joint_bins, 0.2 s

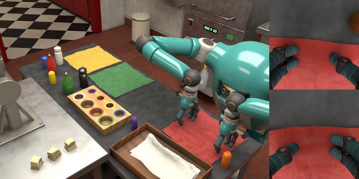R joints 123 59 -83 128 -81 81 97, 376 -82 17, -1 0 -100, -100 5 1, 49, tips 0 -34 145, 12 33 146, -12 33 147. L joints 124 69 -87 130 -81 78 84, 390 130 18, 0 -1 -100, 100 -5 1, 49, tips 0 34 146, 12 -33 147, -12 -33 147. Torso joints 363. Base. Camera 1233 515 902, -55 -61 -57, -75 66 0

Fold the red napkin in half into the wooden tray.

128 128 128 128 128 128 128 85 128 129 128 128 127 128 128 127 128 128 128 128 128 128 128 128 81 128 126 128 128 129 128 128 130 128 128 128 128 128
